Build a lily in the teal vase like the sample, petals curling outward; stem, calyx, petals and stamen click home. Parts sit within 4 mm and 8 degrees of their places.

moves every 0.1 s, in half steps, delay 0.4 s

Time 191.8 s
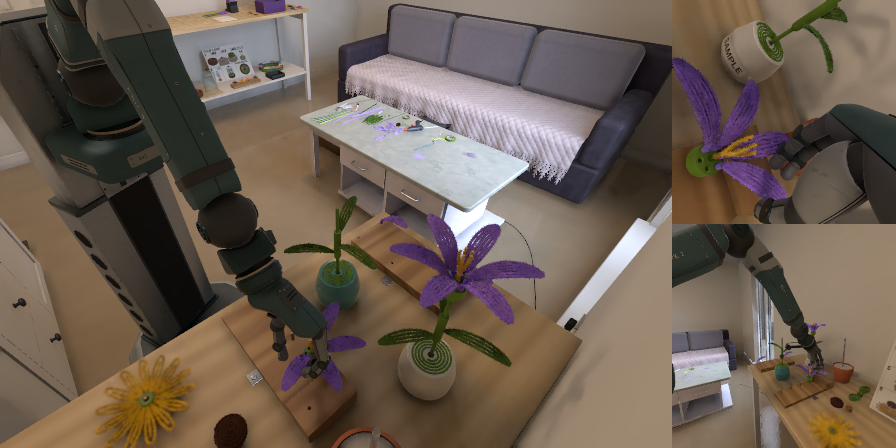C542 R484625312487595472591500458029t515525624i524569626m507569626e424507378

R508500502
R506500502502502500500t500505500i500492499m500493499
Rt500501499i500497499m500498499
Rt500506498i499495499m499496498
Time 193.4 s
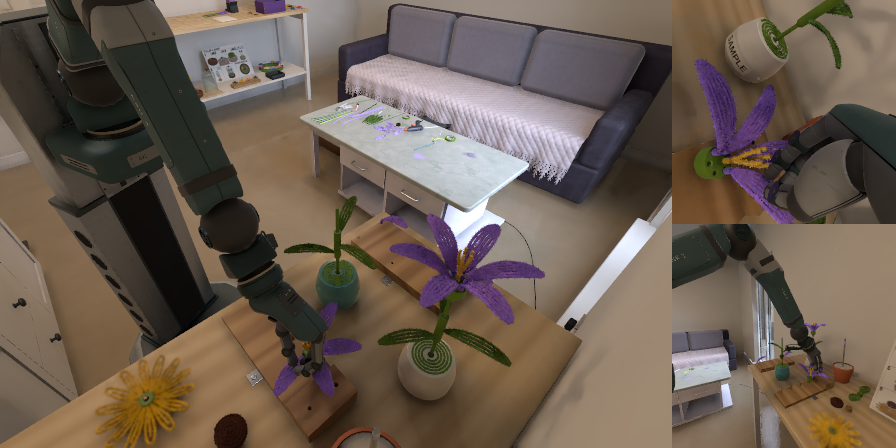C542 R484629313487596474590500457002t515540623i524557625m506556625e425509376

R502516506t501496501
R502518506t502495501m500502501
R502520506t503495501
R502520506500498500500t503496501m501502501
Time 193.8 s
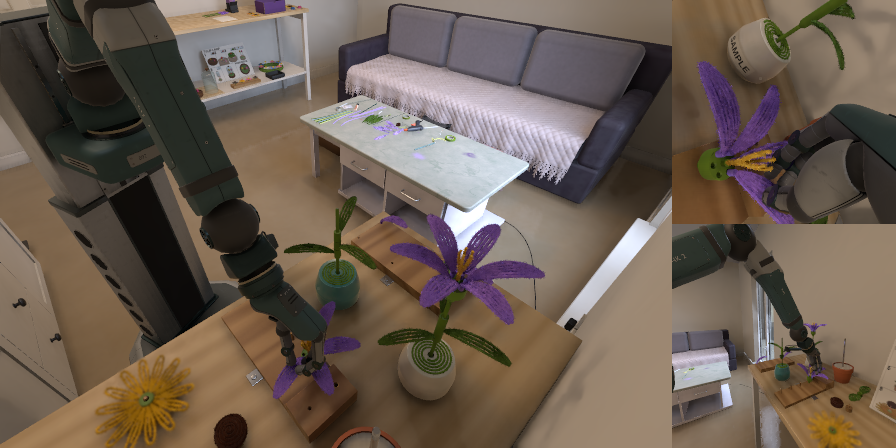C542 R484630314488596474590500457004t513538624i524557625m506557625e425509376

R502524506
R502526506t504496502
R502528506t505496502m500503502
R502528506t506496502
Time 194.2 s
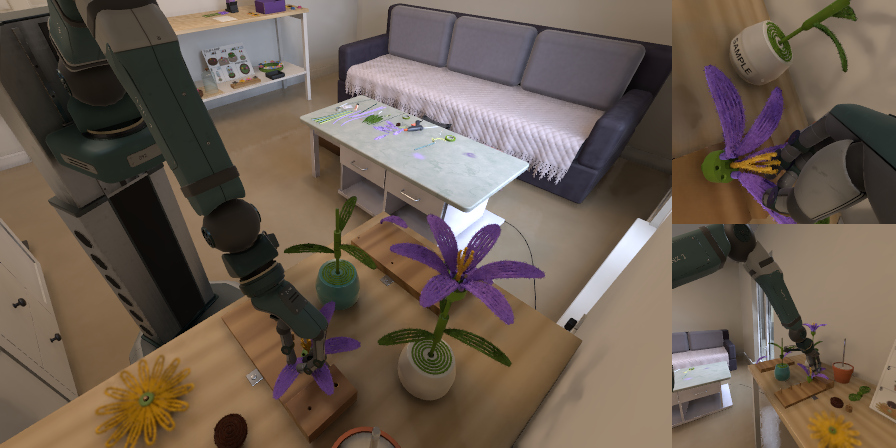C542 R484630315488596473590499457005t513536624i524557625m506556625e426510376

R502526504t508496502
R502520502
R500514500t509495502
R498506498t510495502
R498498496502502500500t509495501m500503502
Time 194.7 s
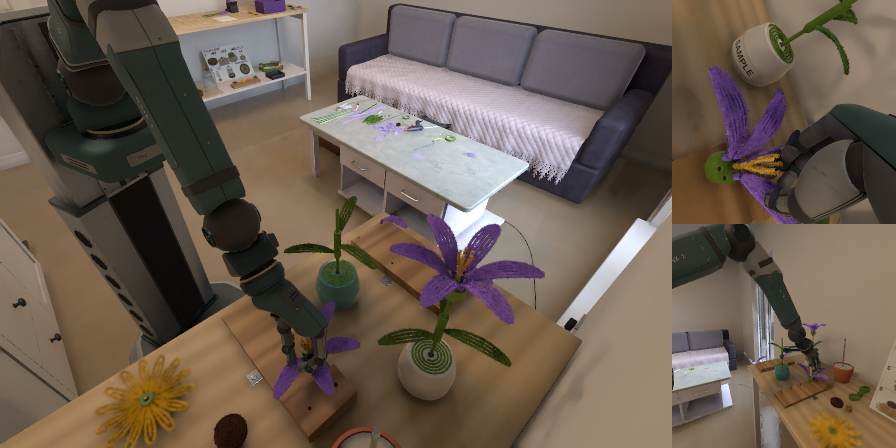C542 R484630315488595473591499458005t511537624i524557625m506557625e426510377

R498484496
R498470494
R498462494t496502499m500500499
R500466496500502500500t494504499m500498499
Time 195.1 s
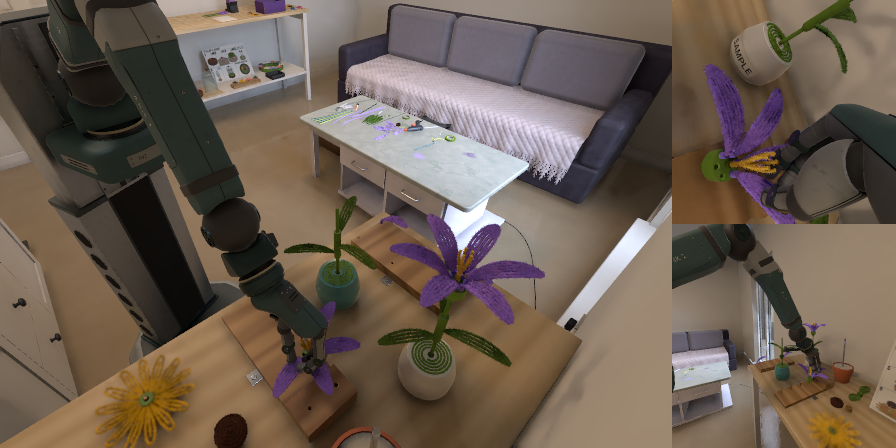C542 R484630314487596473590500457008t519535625i524557625m506558626e425509377

R500480498m500498499
R500492498
Rt499501500
hold
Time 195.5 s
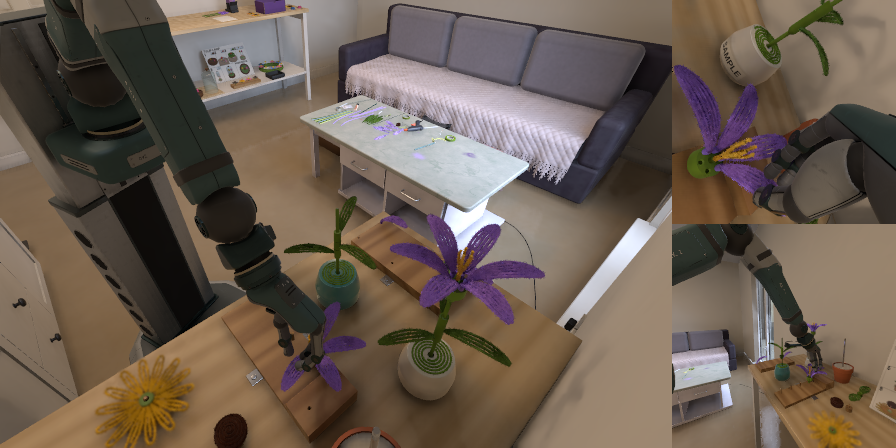C542 R484622313487596474590500456008t517535625i524557625m506558626e423505379

Rt499495500i500506500m500505500
R496500496500508494500t499489500i500511500m500511500
R492500492502516486500
R486500488504530474500
R480500484506540462500
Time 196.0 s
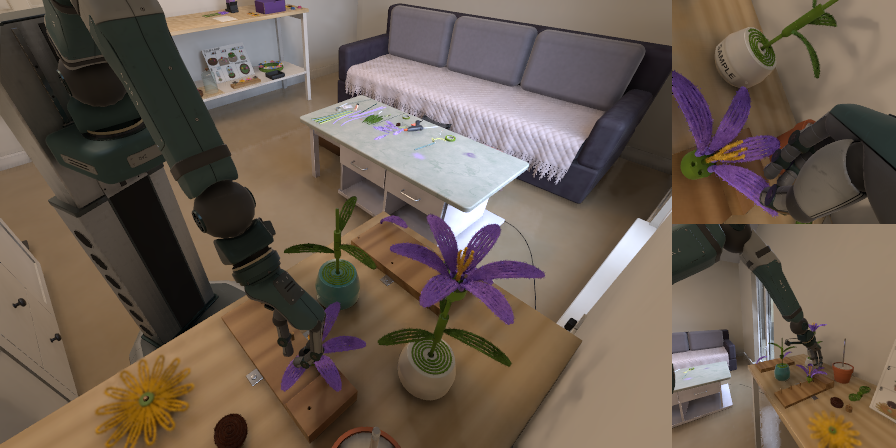C542 R484622313487596474590500456008t516535625i524558625m506559626e423505379

R474502480506546454500
R472502478506546450500
R472504480506544448500
R476508482506538454500
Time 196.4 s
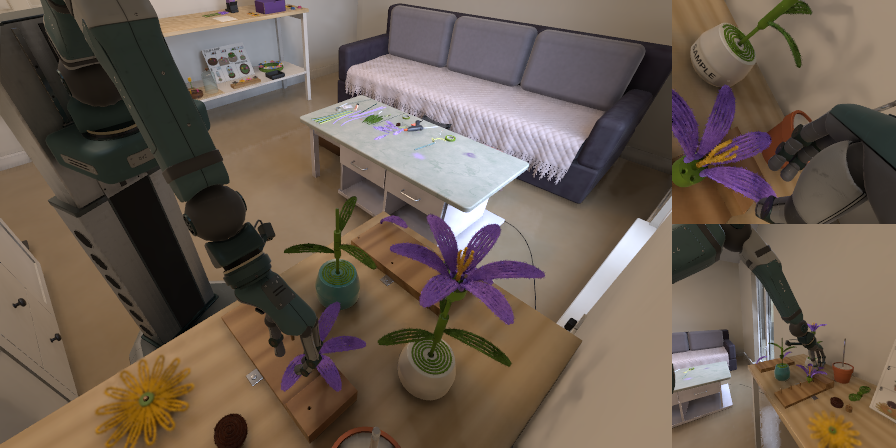C542 R482622311500598478579487440027t515526625i524568625m506569626e421504378

R484522488504524470500
R492534494502510486500
R498526498
R500510498
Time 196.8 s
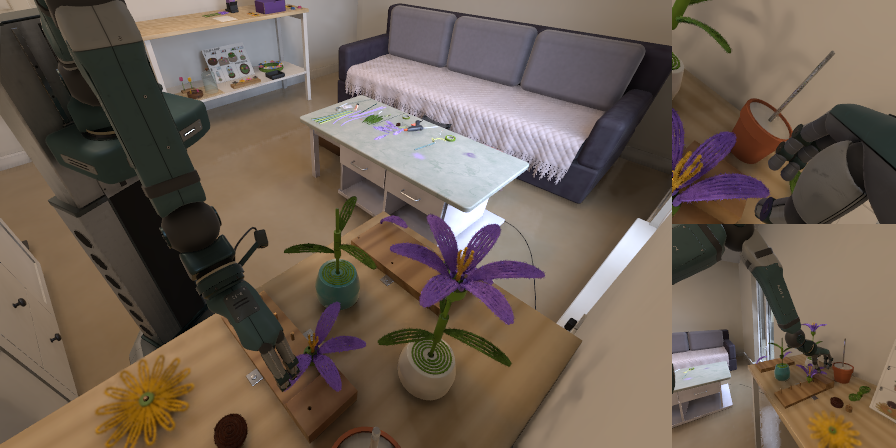C542 R477623307527594479548468419028t515525625i524568625m506569626e419507374

R512500494
R524500486500498500500
R536502482500496500500
R542500480500496500500
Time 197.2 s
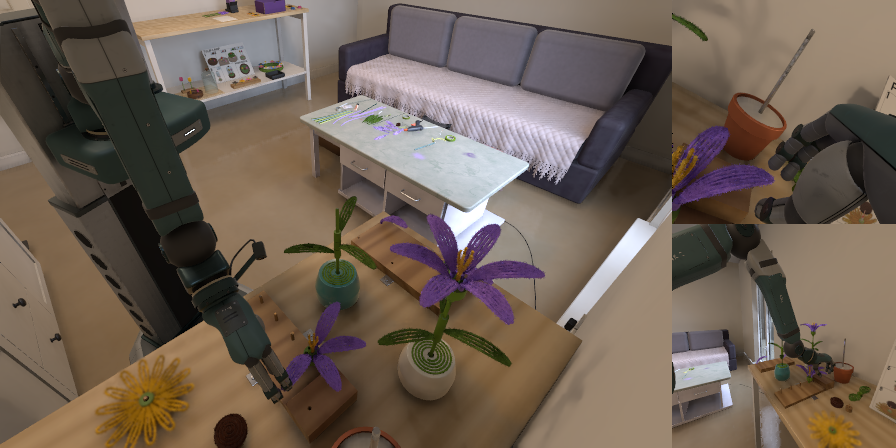C542 R477627306532592479542466416028t515525625i524568625m506569626e420510371

R544498484500496500500
R544500490500494500500
R542500496
R538500498500496500500
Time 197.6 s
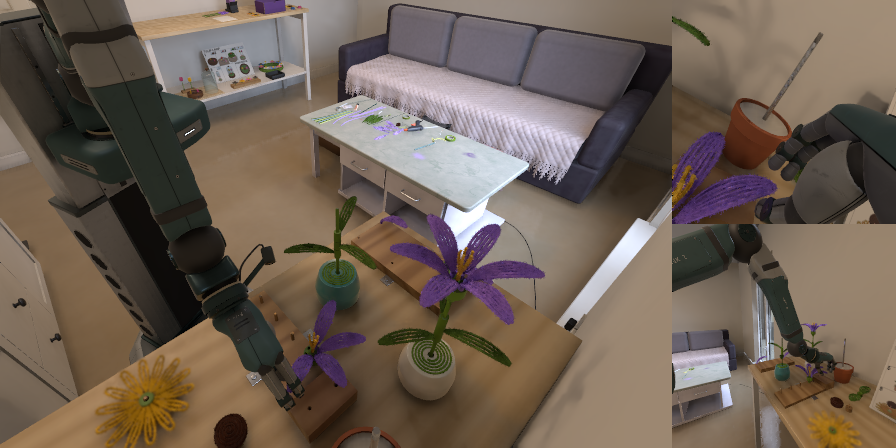C542 R483627303533592480544466417028t515525625i524568625m506569626e423513370

R532500502500496500500
R526500506500496500500
R522500508500496500500
R520498506
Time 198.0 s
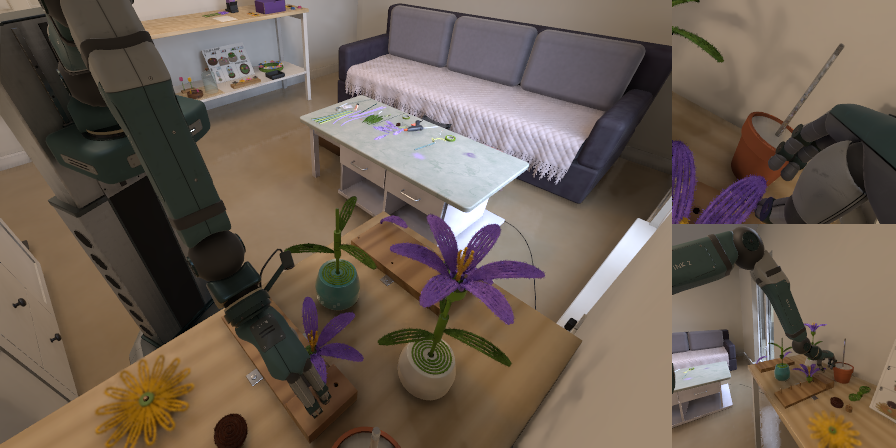C542 R492627301533592481547466418028t515525625i524568625m506569626e426516371

R514498504498498500500
R504498502
R492494496500502500500
R486486490
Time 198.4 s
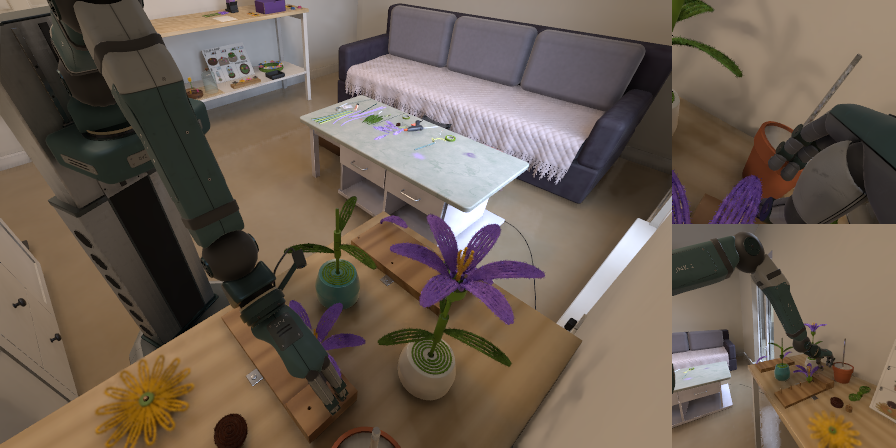C542 R497627303534592482549466420028t515525625i524568625m506569626e428518371

R488478490500502500500
R492474494500502500500
R496482498
R498492498
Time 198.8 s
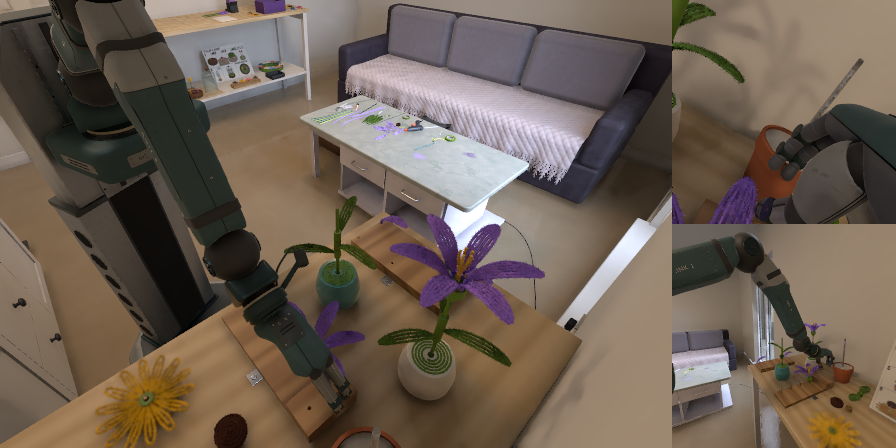C542 R496626302533592481549466420028t515525625i524568625m506569626e427517372

hold
hold
R506488516500496502500
R512472534498492504500
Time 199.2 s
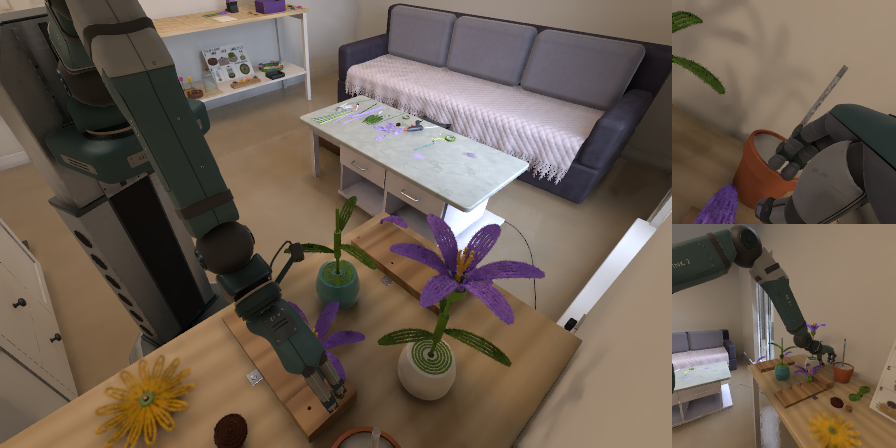C542 R495622301533592481548466419028t515525625i524568625m506569626e426514372

R521450558498486508500
R531434578498480512500
R539420594496476514500
R541416602496472514500
R541414604496472514500
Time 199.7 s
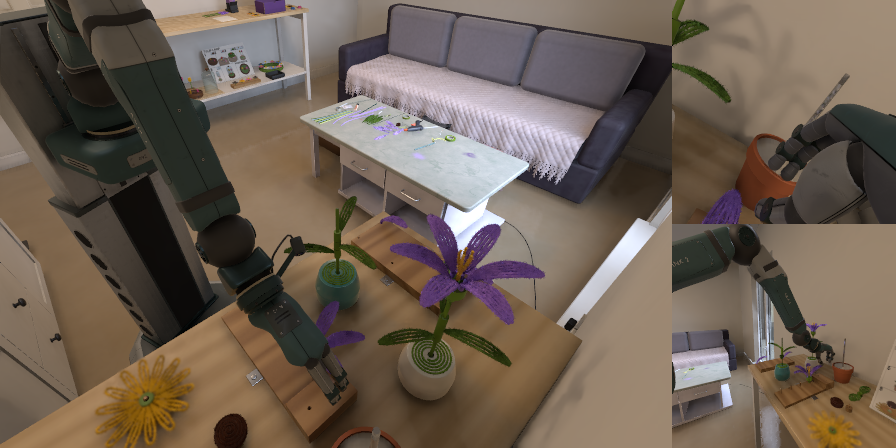C542 R496619305532593482552466421028t515525625i524568625m506569626e425509377

R541414606496470514500
R543414606496470514500
R543416606494470514500
R543420608494468514500
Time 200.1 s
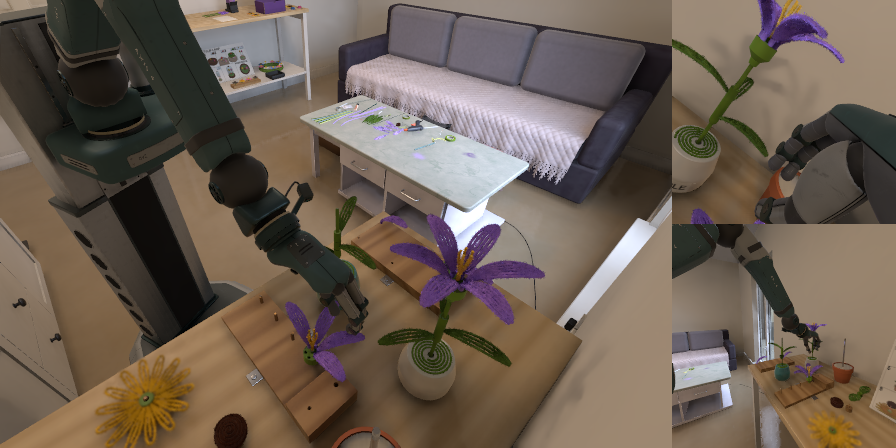C542 R505600327526595484570470435028t515525625i524568625m506569626e421495391

R545430612494468514500
R545458618494466514500
R545494618492464514500
R541534608492464514500
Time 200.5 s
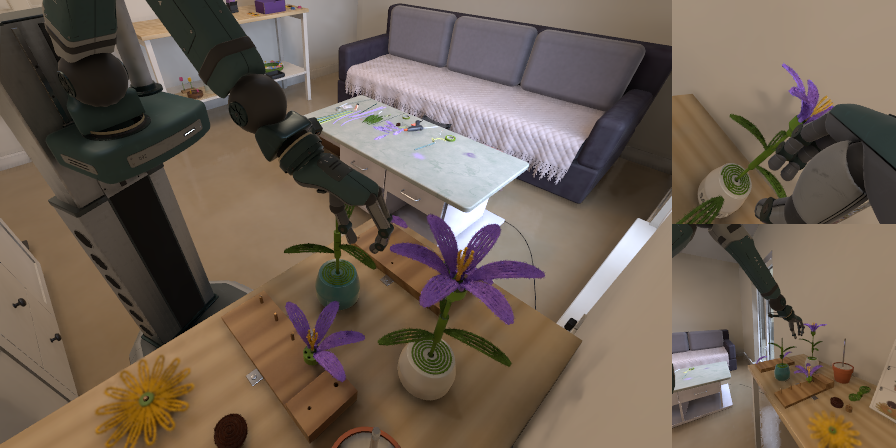C542 R511585346520597484583475450028t515525625i524568625m506569626e416486404

R535564596492468514500
R529582586492472512500
R525588580492474510500
R523588578492474508500
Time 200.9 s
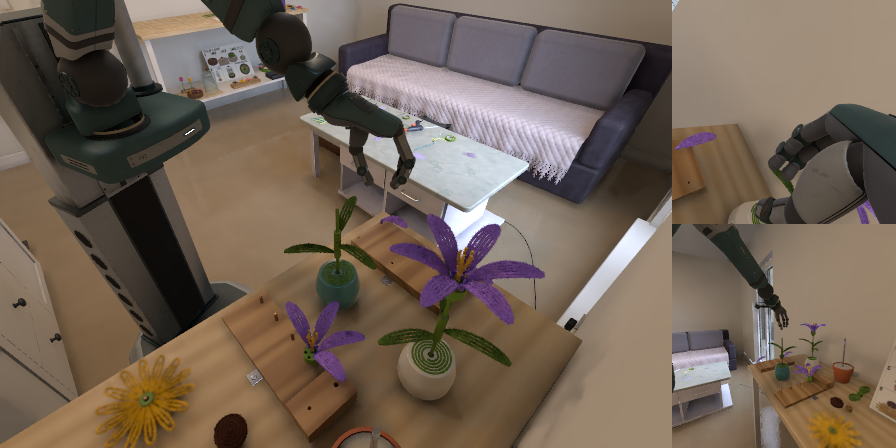C542 R519579369514597483595481474028t515525625i524568625m506569626e417485411

R523588578492474508500
R523588576492474510500
R523588576492474510500
R523586574492476508500
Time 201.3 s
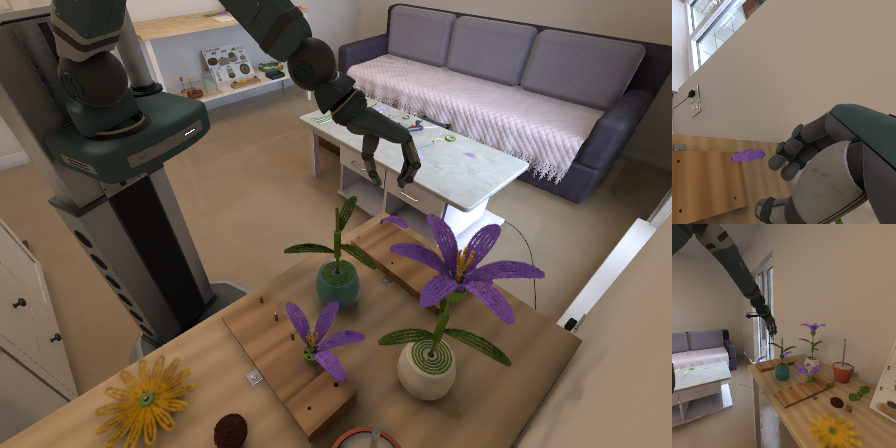C542 R525596385510597479599489495028t515525625i524568625m506569626e427491413

R521582570492476506500
R517564558494480506500
R512544542496486504500
R504522522
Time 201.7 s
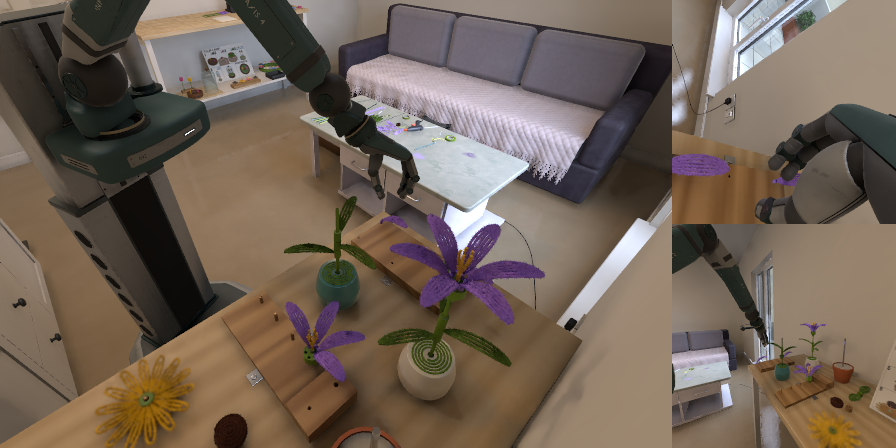C542 R530614400507597475599496514028t515525625i524568625m506569626e439501417

hold
R500500502
hold
R500502500t500496500i500505500m500504500
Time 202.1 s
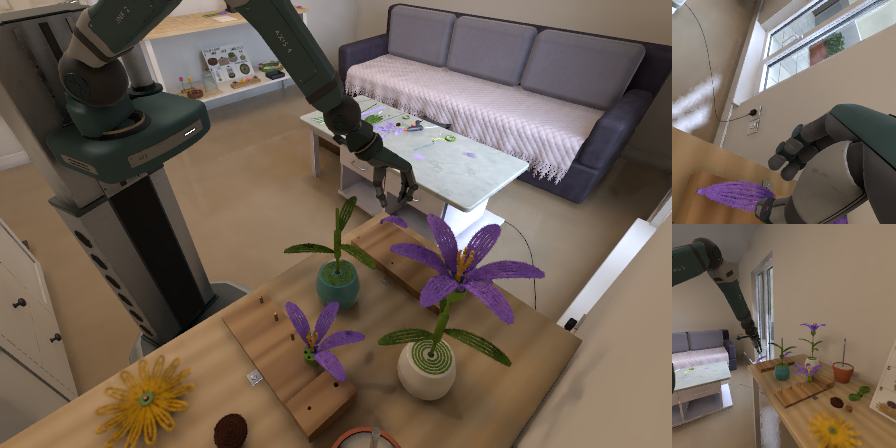C542 R533626411507596472596500526028t515525625i524568625m506569626e445508420

R500512500
R500524500498498500500
R500536498
R496544494498498498500
R488532484498502498500
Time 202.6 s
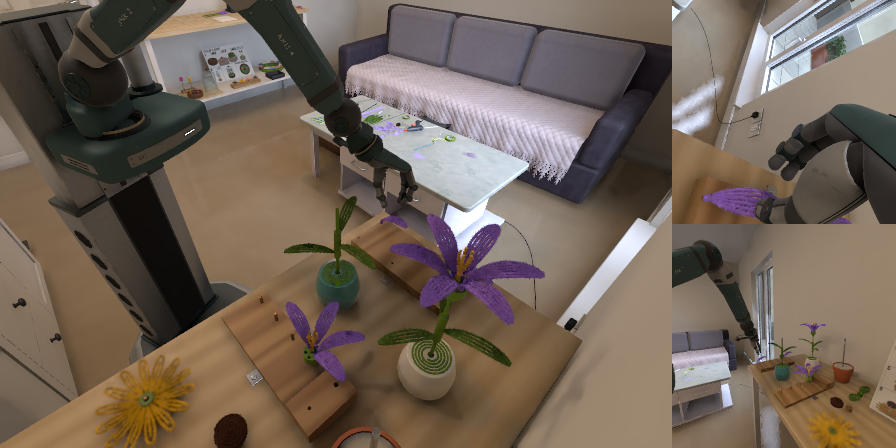C542 R533627411507596472596500526032t515524625i524570625m506571626e446508420

R482514476500504500500
R484502474500504500500
R490500478500504500500
R494500486
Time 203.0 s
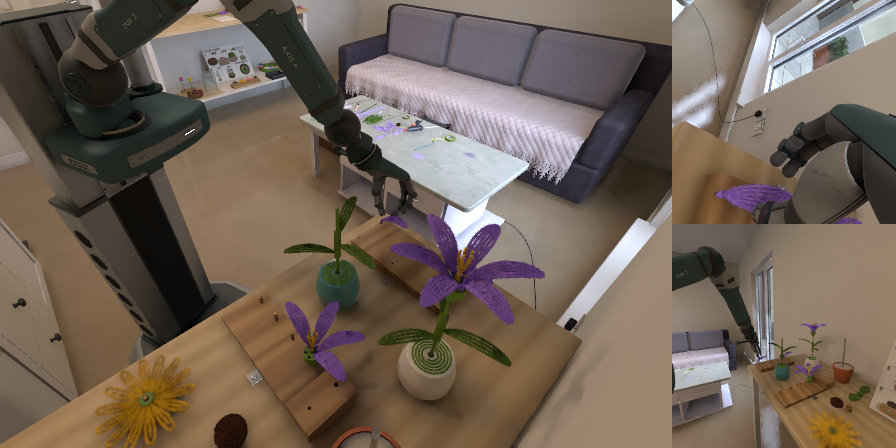C542 R532634410508595471596500527036t514522625i524573625m506573626e449513419

R498500494
hold
hold
Rt501507500i500494500m500494500
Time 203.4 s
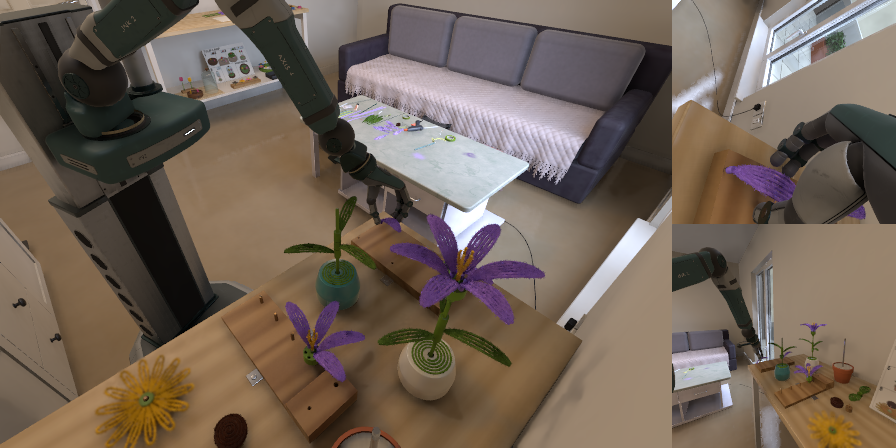C542 R530635405507595471597500524036t514522625i524573625m506573626e448512417

hold
Rt500506500i500494500m500494500
Ri499498499m500498499
Rt500506498i499497499m500497498
